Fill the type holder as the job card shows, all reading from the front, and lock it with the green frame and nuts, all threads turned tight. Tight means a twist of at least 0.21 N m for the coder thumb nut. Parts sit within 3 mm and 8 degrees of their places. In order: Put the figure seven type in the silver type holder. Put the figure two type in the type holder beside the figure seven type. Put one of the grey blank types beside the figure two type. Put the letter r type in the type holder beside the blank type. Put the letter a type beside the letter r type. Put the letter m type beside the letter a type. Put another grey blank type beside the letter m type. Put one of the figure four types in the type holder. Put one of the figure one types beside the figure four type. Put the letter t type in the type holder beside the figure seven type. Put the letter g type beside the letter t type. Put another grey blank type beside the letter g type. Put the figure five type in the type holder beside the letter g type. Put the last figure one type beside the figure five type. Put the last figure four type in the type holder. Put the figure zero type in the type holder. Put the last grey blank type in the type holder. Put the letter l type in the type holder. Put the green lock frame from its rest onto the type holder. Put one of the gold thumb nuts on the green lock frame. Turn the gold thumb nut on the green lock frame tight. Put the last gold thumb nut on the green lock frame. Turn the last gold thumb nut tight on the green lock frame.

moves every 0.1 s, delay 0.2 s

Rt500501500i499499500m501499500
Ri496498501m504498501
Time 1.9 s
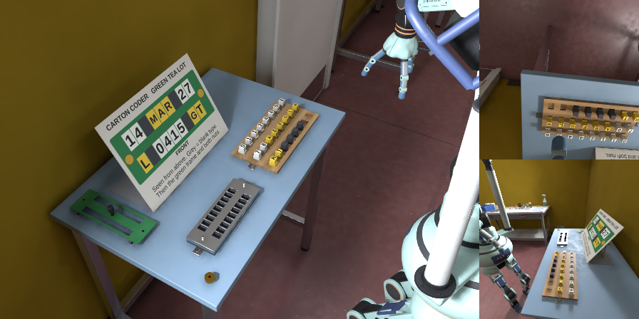C545 R612699531500600500420500441142t500418647i571541647m429541647e630604453

Rt500515505i485491505m515491505
Rt500516505i485491505m515491505
Ri485491504m515491504
Rt500507501i484491502m516491502
Rt500505500i484491501m516491501
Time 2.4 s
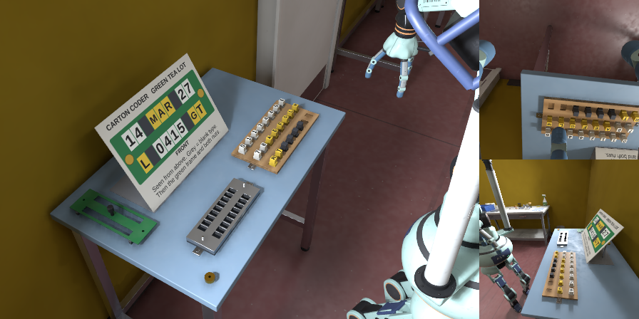C545 R612699531500600500420500441118t500432651i558533651m442533651e630604453

Rt500505500i484491501m516491501
Rt500506500i485491500m515491500
Rt500506499i485491498m515491498
Rt500508499i485491498m515491498
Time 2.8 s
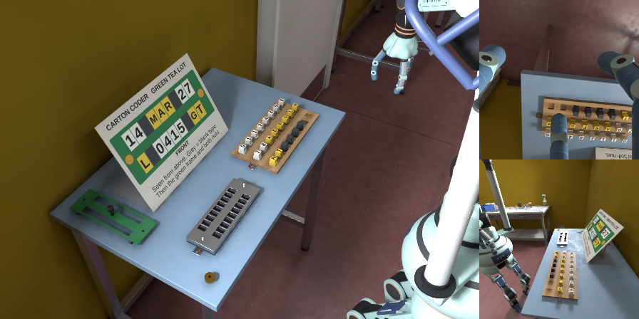C545 R612699531500600500420500441086t500439652i540523653m460523653e630604453

Rt500509499i485492497m515492497
Rt500510498i485492496m515492496
Rt500509498i489494496m511494496
Rt500509497i493496497m507496497 B503502501
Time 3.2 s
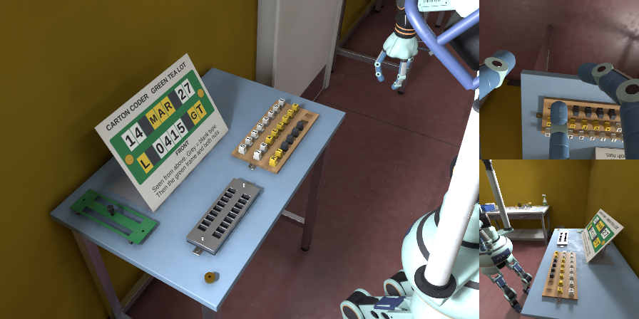C545 R612699531500600500420500441053t500449651i523513650m477513650e630604453

Rt500507497 B511507505
B522513511
B532519515
B541525519
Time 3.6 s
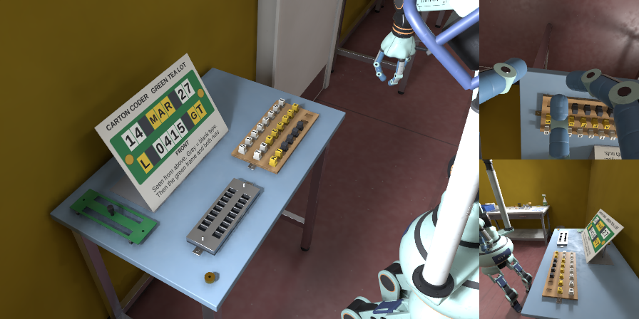C545 R608698532499600500420500440032t500460647i514508647m486508647e628604454

B547529522
B550531525
B552532526
B553533526
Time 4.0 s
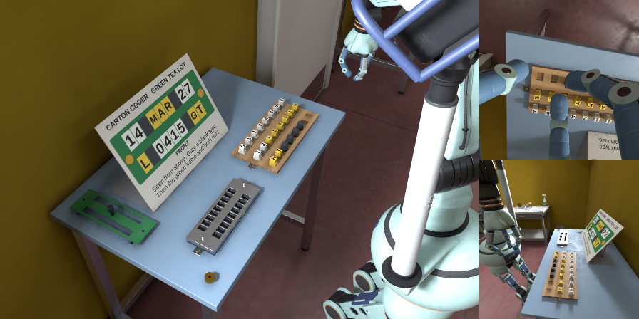C545 R581699538500600500424500435031t500461646i514508647m486508647e608604461

B550531524
B545528521
B539524519
B531518515
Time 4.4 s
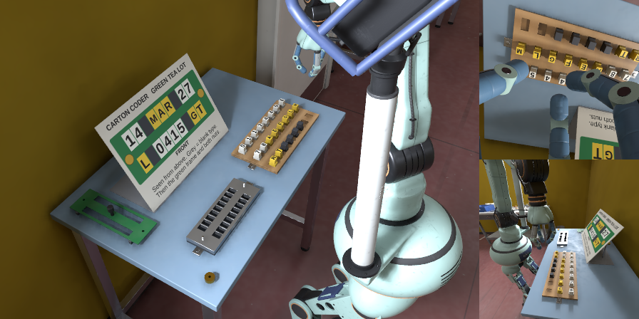C545 R548699543500600500429500429031t500461646i514508647m486508647e581604468

B521512510
B510506504
hold
hold
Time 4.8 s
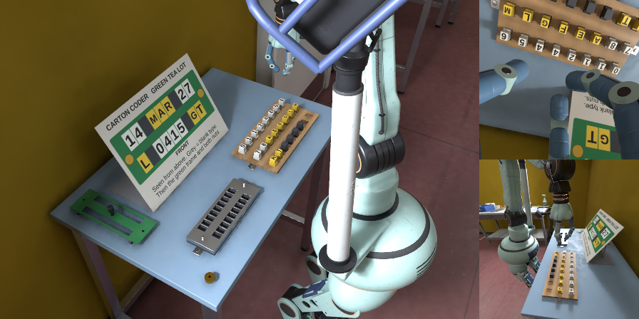C545 R531699545500600500432500427031t500461646i514508647m486508647e564604472

hold
hold
hold
hold
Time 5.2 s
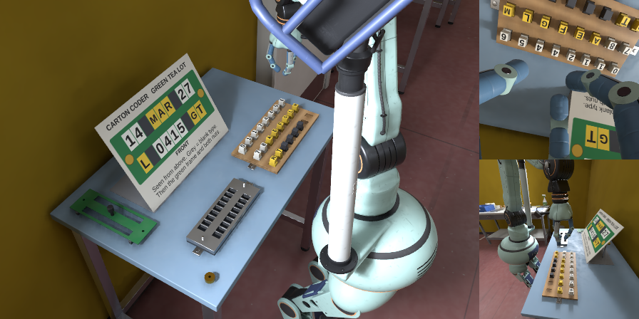C545 R531699545500600500432500427031t500461646i514508647m486508647e564604472

hold
R497506495500505500500
R494513490500511500500
R490522482500519500500
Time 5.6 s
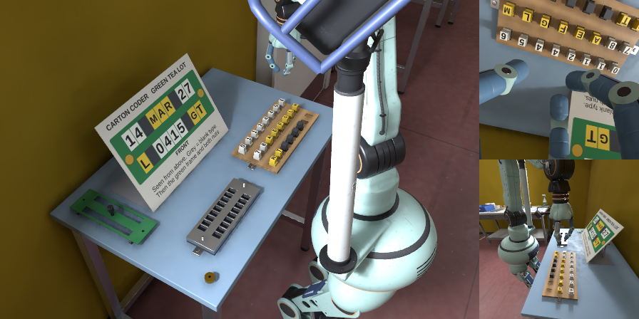C545 R531699545500600500431500427031t500461646i514508647m486508647e563604472

R486530476500526500500
R484535472500530500500
R483536472500531500500
R483537471500531500500
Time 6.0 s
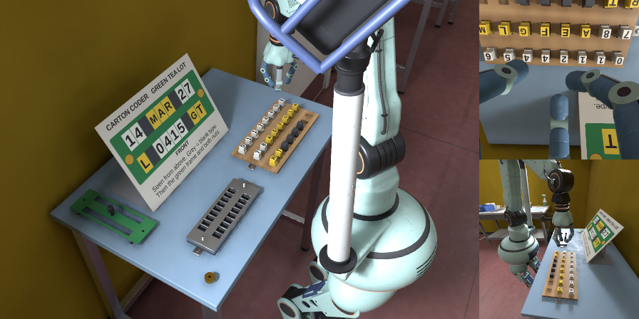C545 R526710536500600500412500453031t500461646i514508647m486508647e562604471

R483536471500531501500
R484535472500531501500
R484536471500532501500
R483535472500531501500
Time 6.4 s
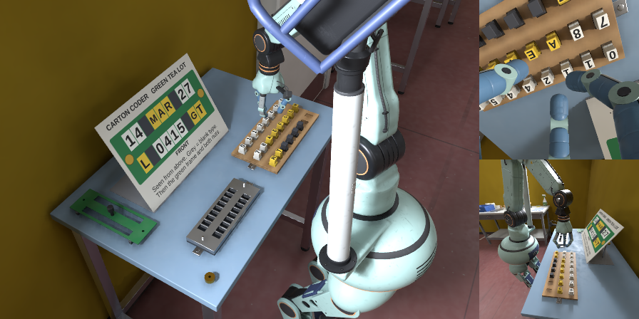C545 R518726523500600500400500499031t500461646i514508647m487508647e558605472

R485533474500528500500
R489526480500522500500
R493516488500514501500
R496508493499507501500
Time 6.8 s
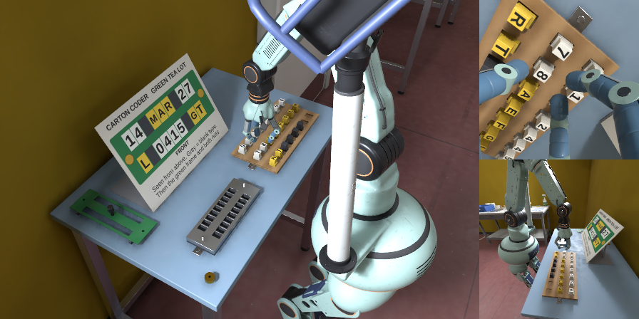C545 R512741512501600501409501541031t500461646i514508647m487508647e550609476

hold
hold
hold
R500504501500501500500
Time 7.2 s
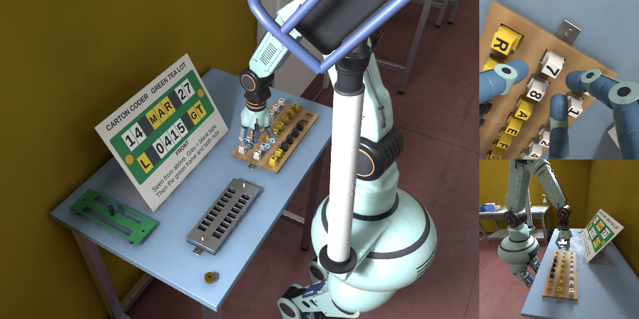C545 R510744509500600500413500550031t500461646i514508647m487508647e546610478

R499509501
R498514501500501501500
R499517500
R500515500
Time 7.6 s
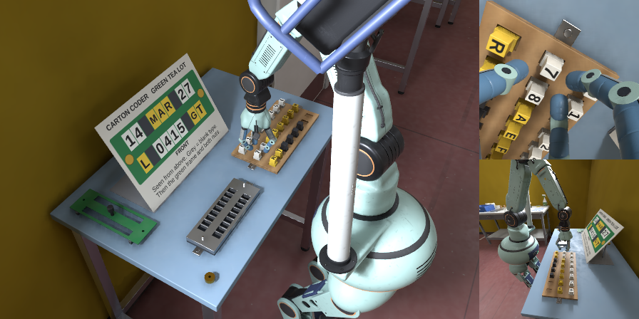C545 R510747510500600500414500551031t500461646i514508647m487508647e545611479

R500510500500500500500
R500506500
R500502500
hold
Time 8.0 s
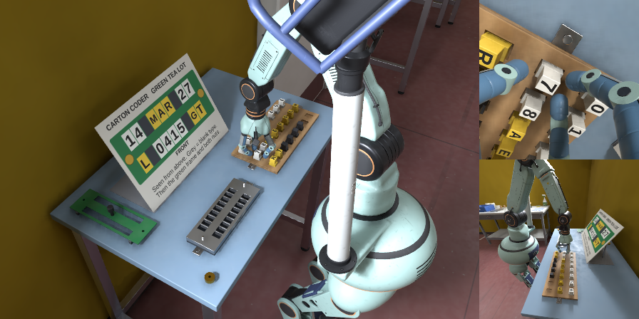C545 R510753510500600500414500551031t500461646i514508647m487508647e541614482

hold
Rt500513501i492495499m508495499
hold
Rt500512500
hold
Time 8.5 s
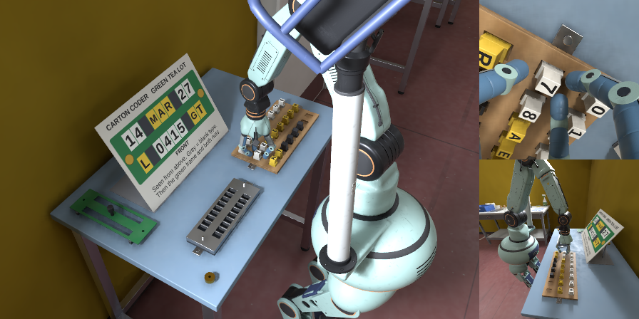C545 R510753510500600500414500551028t500463647i512507647m488507647e541615483

Rt500505498i497498498m503498498
Rt500508498i495497497m505497497
Rt500510497i493496496m507497496
Rt500511497i492496495m508496495
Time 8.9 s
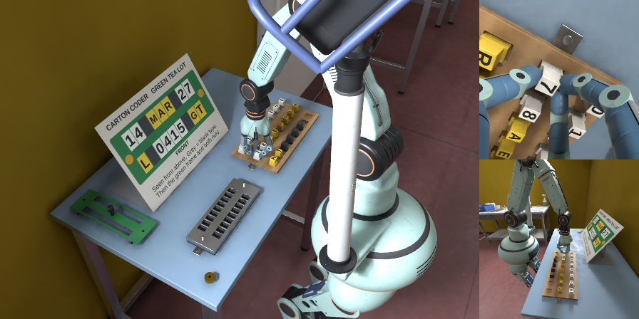C545 R510753510500600500414500551013t500473647i507504647m493504647e541615483

Rt500512496i491494494m508494494
Ri491493493m509493493
hold
hold
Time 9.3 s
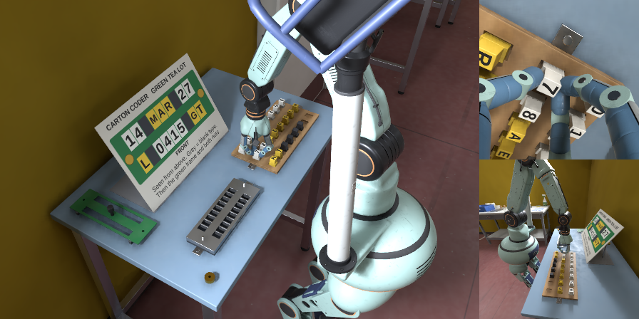C545 R510753510500600500414500551011t500475647i506505646m494505646e541615483

R500491500
R500481500
R498474496
R495471491
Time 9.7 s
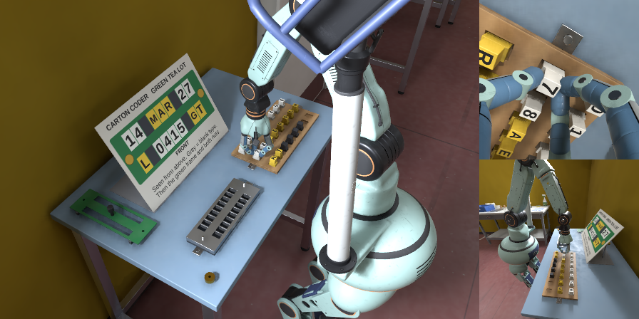C545 R510753510500600500414500551011t500475647i506505645m494505645e542614482

R489480480
R483490469
R479497463
R478499460
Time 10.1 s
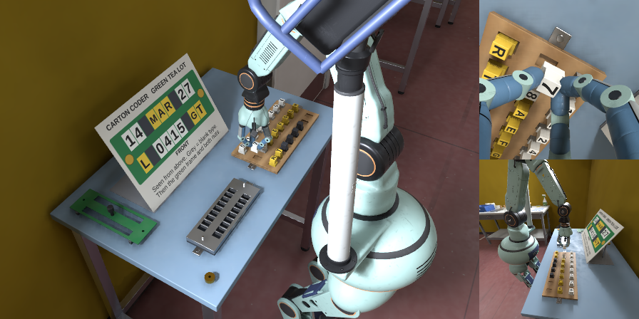C545 R507741505499600500414499551011t500475647i506505645m494505645e548608474

R478500459
R478500460
R479501461
R481503465
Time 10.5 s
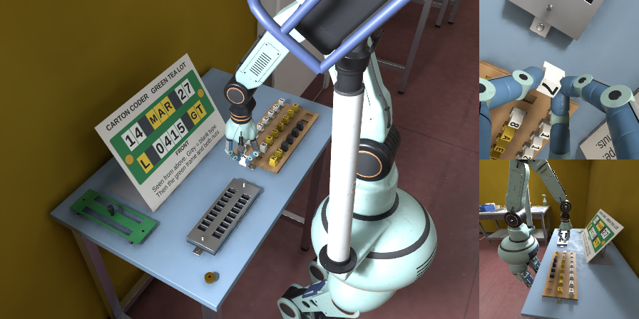C545 R498740488500600501414500551011t500475647i506505645m494505645e546608468

R487506476
R492509487
R497510495
R499511498
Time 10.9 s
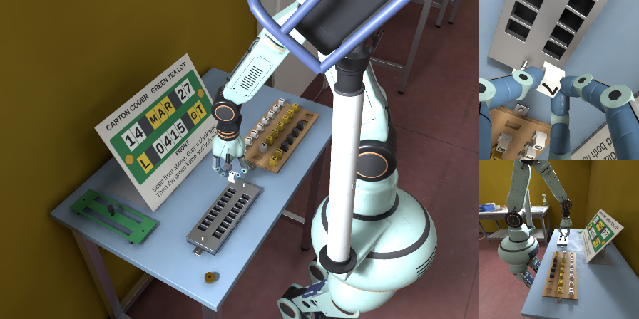C545 R490741473500600500414500551011t500475647i506505645m494505645e541609464

R500509500
R501507500
hold
hold
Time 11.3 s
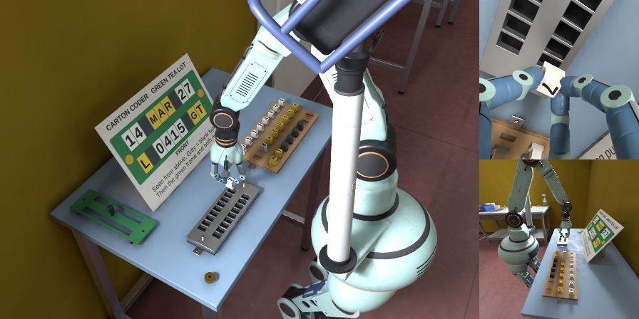C545 R489745472500600500414500551011t500475647i506505645m494505645e537611465

hold
R500501500
R501504501499500499500
R501505501
R501505500499500499500
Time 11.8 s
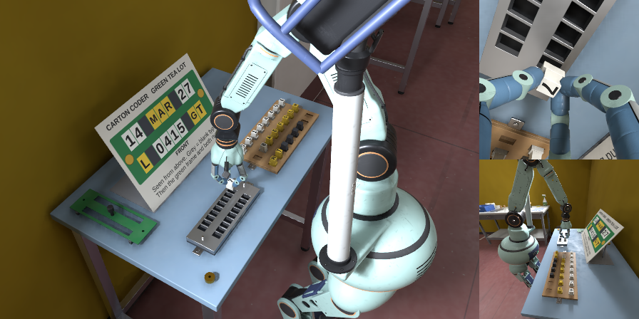C545 R489746472500600500414500551011t500475647i506505645m494505645e536611465

R502505500499500499500
R501506500
R500506500
R500505500
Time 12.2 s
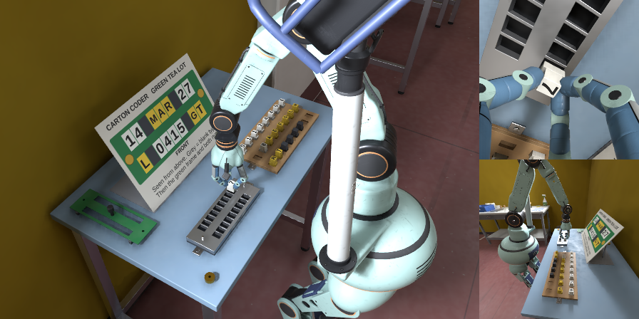C545 R490748472501600498414502551011t500475647i506505645m494505645e534613466

R500506500
R500506500
R500505500
R500504500
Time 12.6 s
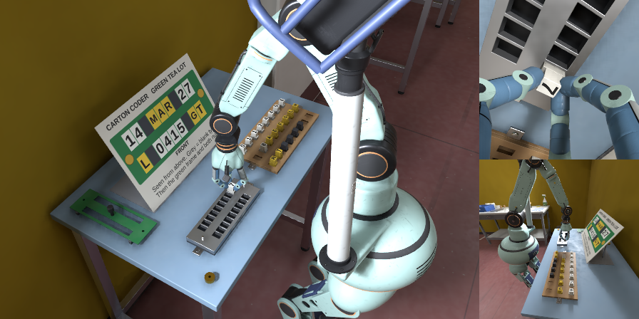C545 R490751472501600498414502551011t500475647i506505645m494505645e532614466

hold
hold
hold
Rt500488500i506504500m494504500
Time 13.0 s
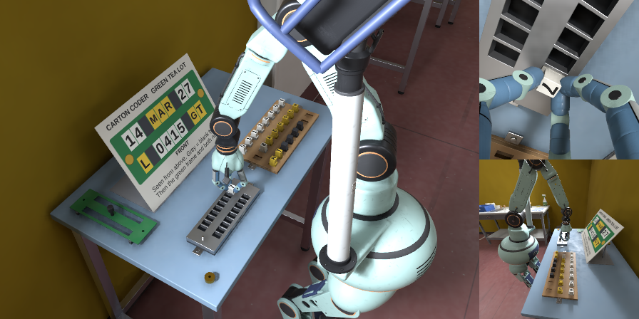C545 R490753472501600498414502551011t500475647i506505645m494505645e531615467

Rt500490498
Rt500492497i506504500m494504500
Rt500487499i505503501m494503501
Rt500492501i503501501m497501501
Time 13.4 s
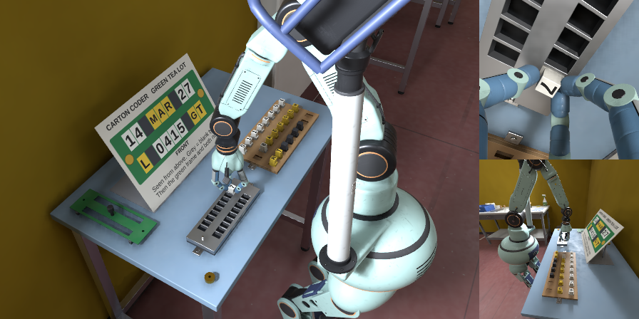C545 R490753472501600498414502551020t500468647i509506645m491506645e531615467

Rt500495502i501500501m499499501
Rt500501501i500499501m500499501
hold
hold
hold
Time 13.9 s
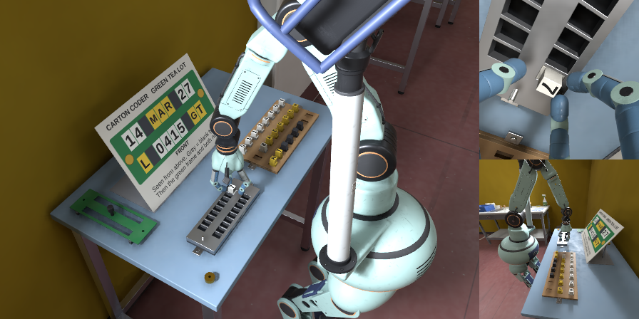C545 R490753472501600498414502551032t500460647i513508646m487508646e531615467

R500493500
R500486501
R502480504
R504478510
R508484523
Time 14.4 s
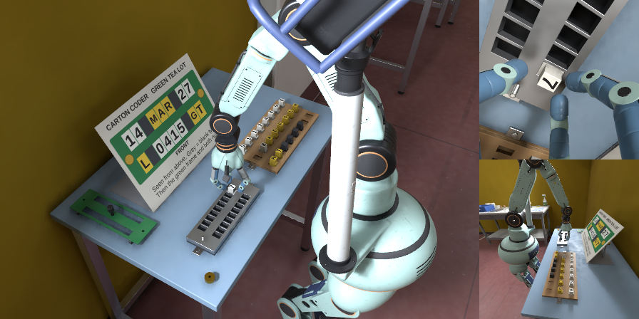C545 R490750472501600498414502551031t500460646i513508646m487508646e533613466

R512492537
R514497545
R515499547
R516500548501500500500
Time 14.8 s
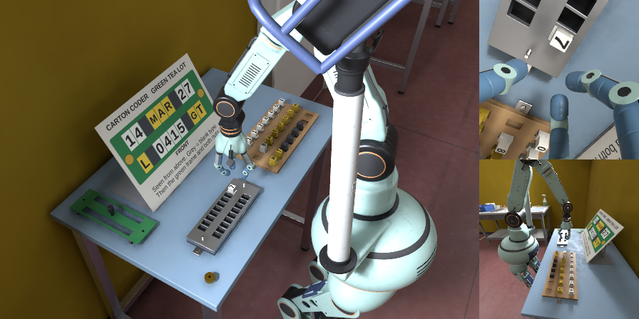C545 R493743482501600498414502551031t500460646i513508646m487508646e540610468

R516500549
R516500548502500500500
R516501548
R516501548
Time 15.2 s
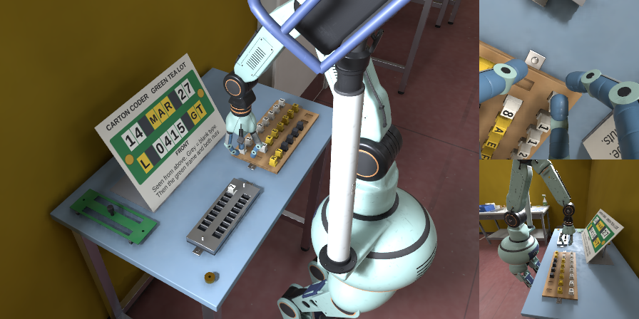C545 R500742503501600497414502551031t500460646i513508646m487508646e543611476

R516501548501500500500
R516501548
R515503546
R513509539
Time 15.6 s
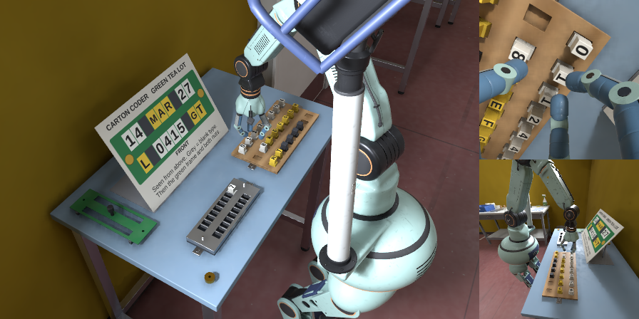C545 R507743524500600498414501551031t500460646i513508646m487508646e544614484

R510515529501500500500
R505517516
R502517505
R500515500
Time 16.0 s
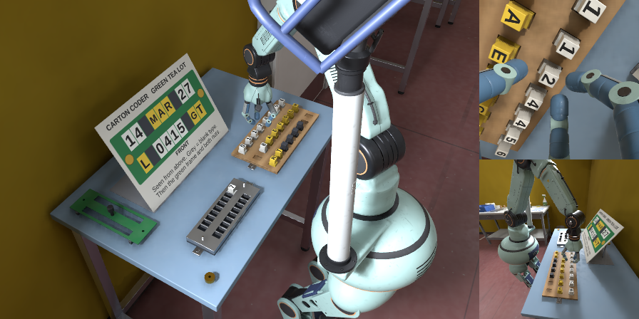C545 R512746541500600498414501551031t500460646i513508646m487508646e544619494

R500511500501500500500
R500505500
hold
hold
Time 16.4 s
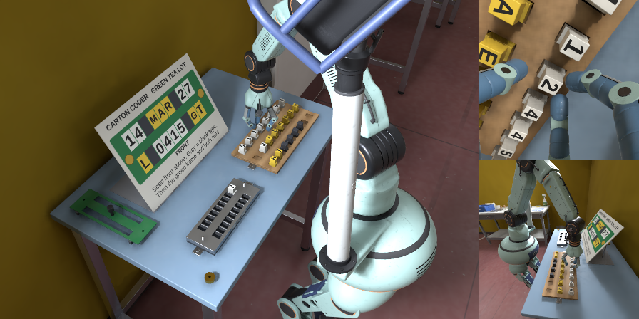C545 R513753543500600499414500551031t500460646i513508646m487508646e542623498

Rt500511500i493495499m507496499
Rt500513500
Rt500513500i493496499m507496499
Rt500507500
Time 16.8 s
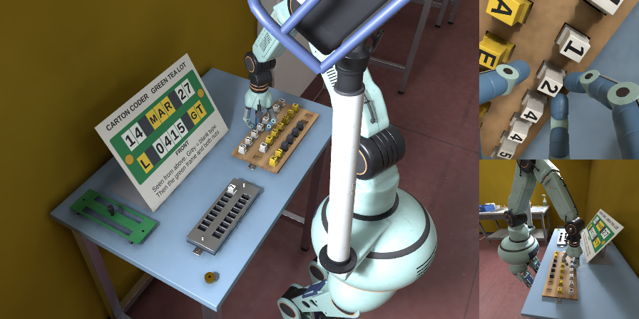C545 R513753543500600500414500551024t500465647i511506646m489507646e542623498

Rt500505500i497499499
Rt500506499i496497498m502498499
Rt500508499i494496497m504496498
Rt500509498i493494496m506495497
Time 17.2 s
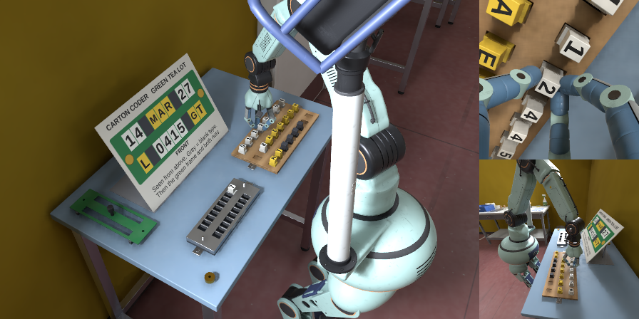C545 R513753543500600500414500551013t500473647i507505646m493505646e542623498

Rt500510497i492493495m507493496
Rt500510496i491492494m509492495
Rt500510495i490491493m510491494
R500501500
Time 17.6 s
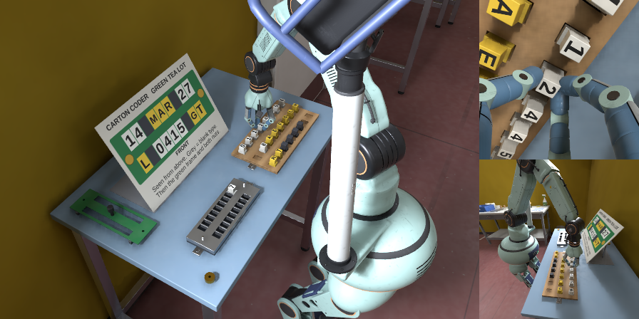C545 R513753543500600500414500551011t500475648i506504646m493504646e542623498

hold
hold
R500491500
R499482499t500502499i498500498m501499498
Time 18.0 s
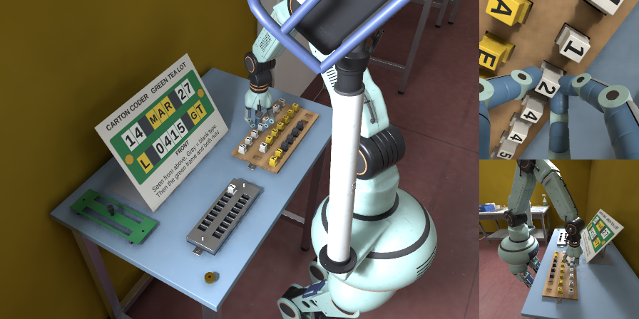C545 R513753543500600500414500551011t500474647i506503646m494503646e542623498

R498475496t500503499i497499498
R496472490t500505499i496499497m501500498
R492479477t500507499i495498497m503498497
R488490465t500509498i494496496m503498498
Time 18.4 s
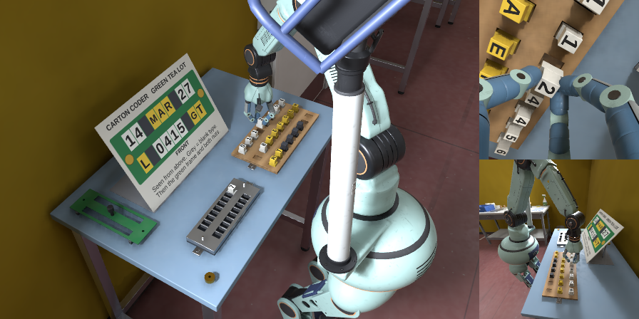C545 R512744541500600500414500551013t500473647i506504646m493504646e545619494

R484496458t500509497i494494496m502498499
R483499454t500501499i500497500m503497500
R484500452t500500498i499495500m505495499
R484500453i499493499m507493498
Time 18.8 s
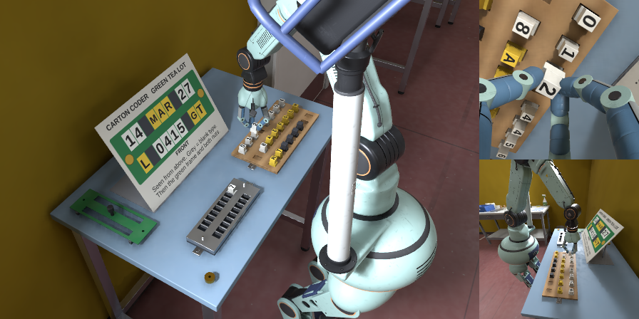C545 R507740525500600500414500551012t500475647i506505645m492505646e546613484

R483500453t500504497i497492498m508492496
R483500453t500507497i497497498m508493495
R483500453t500512497i497500499m506495495
R484500453
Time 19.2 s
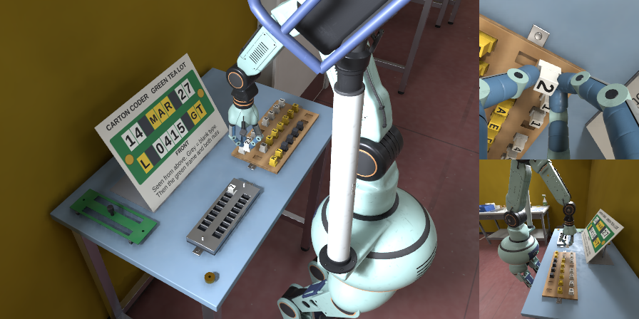C545 R500740504500600500414500551012t500471646i508501647m495502647e545610476

R484500453
R483500453
R484501456t500502500i495499497m499498498
R486503460t500503500i495498496m498498498
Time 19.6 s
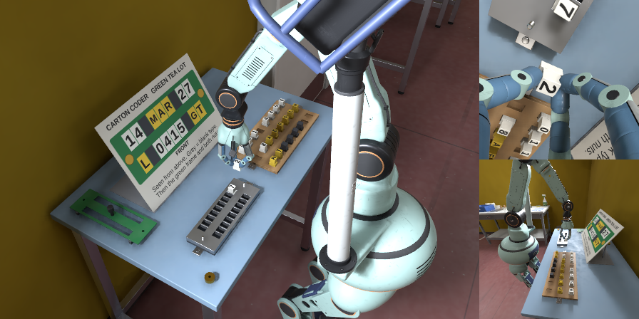C545 R493740483500600500414500551011t500474647i508504647m495504646e543609468

R490506472t500504499i495498496m497497498
R494510485t500507498i498498498m501497498
R497513494t500508497i498497499m502499500
R499514499t500510496i499495499m506498500
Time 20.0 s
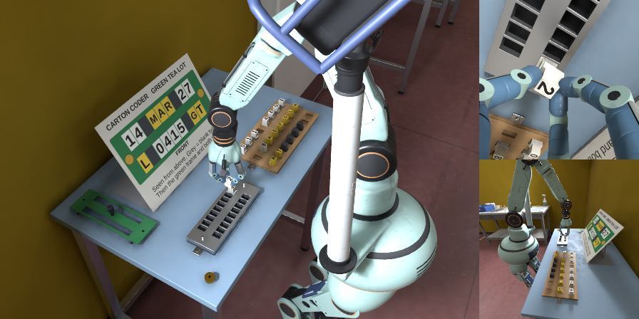C545 R488742469500600500414500551013t500474647i505505645m491504645e539610463

R500512501t500510495i498493499m507497499
R500508500t500510495i497491498m508496499
R500504500t500510495i496489496m509493496
Ri493488494m508491494
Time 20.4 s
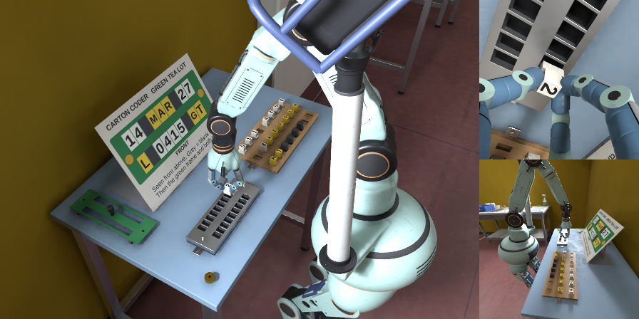C545 R487748468500600500414500551012t500476646i507505647m494506647e534612464

hold
hold
R500500500500501501500
R500501500501506501500
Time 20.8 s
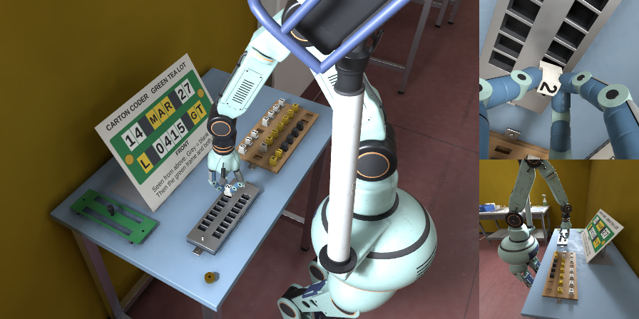C545 R487748468500600499414500551011t500475646i508503647m496504647e533613464

R500502501502511501500
R500503500502508501500
R500505500
R500506500
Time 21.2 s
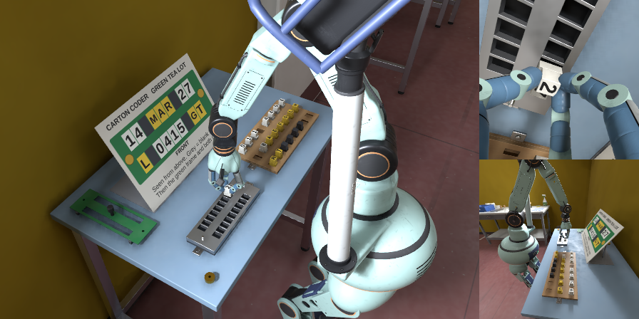C545 R487749468499600501420498560011t500474646i508503647m496504647e533613463

R500506500
R500505500
R500505500
R500504500
